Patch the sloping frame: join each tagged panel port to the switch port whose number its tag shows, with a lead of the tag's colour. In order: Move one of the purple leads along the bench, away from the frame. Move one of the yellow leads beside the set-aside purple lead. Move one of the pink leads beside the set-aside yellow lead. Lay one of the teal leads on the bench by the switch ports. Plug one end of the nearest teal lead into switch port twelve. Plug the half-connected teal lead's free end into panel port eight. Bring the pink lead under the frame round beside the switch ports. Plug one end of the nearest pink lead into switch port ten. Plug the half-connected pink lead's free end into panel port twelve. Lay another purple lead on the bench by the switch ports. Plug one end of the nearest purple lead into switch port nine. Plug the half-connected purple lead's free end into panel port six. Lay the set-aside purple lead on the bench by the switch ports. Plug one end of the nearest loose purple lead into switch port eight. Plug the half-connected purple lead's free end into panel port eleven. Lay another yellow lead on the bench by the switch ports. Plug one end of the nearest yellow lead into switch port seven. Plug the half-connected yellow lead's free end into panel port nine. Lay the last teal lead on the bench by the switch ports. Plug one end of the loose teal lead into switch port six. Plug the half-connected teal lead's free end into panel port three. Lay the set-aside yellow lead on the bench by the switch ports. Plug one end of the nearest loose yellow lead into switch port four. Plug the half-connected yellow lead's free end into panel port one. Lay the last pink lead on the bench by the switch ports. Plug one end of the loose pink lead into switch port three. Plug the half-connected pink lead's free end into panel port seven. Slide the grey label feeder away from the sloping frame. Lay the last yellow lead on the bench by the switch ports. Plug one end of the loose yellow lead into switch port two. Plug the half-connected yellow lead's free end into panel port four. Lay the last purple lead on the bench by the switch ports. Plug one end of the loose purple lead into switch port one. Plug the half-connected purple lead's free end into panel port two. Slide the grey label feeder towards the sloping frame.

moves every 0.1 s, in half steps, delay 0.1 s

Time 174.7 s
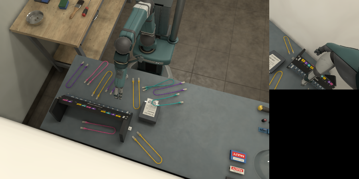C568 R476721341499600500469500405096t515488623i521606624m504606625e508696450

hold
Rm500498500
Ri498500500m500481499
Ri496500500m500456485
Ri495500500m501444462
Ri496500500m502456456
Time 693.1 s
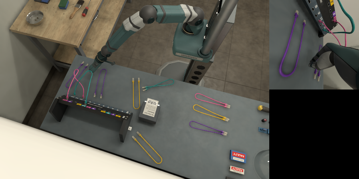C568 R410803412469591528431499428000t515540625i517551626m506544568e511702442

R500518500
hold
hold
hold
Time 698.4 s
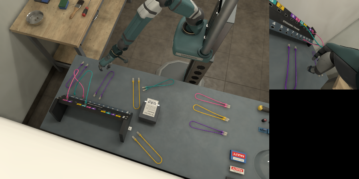C568 R436781399474596489411472463014t515526625i515568625m506544574e530674442

R500550443418542490500t500501500
R499552441415538489500
R497552442414534487500
R499552441415528485500
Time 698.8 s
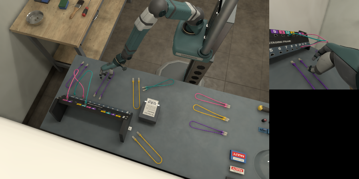C568 R436790385471579445405471509014t515527625i515568626m506544574e522686436

R492550446422524484500
R478548457437518488500
R460542472455514493500
R448534487476508496500
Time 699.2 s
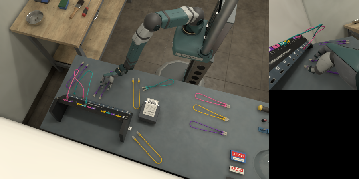C568 R433799373466544417407495535013t515527625i515568626m506544574e516704428

R445526500493506499500
R452518505500504500500
R461514505500504500500
R478508504
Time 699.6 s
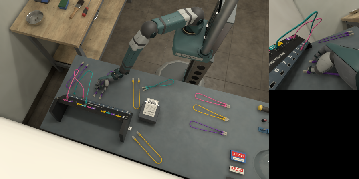C568 R423805371463535414408500540013t515527625i515568626m506544574e512716427

hold
hold
hold
hold
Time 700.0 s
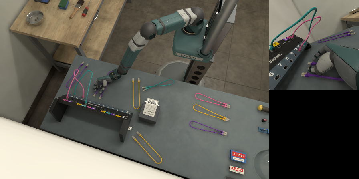C568 R420806371462535414409500541013t515527625i515568626m506544574e511718428

R488504497
R477508493
R480514494
R488516497
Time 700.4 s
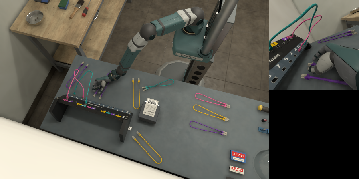C568 R417807370462535415409500541013t515527625i515568626m506544574e511720428

R494516501
R498514501
hold
Ri500499500
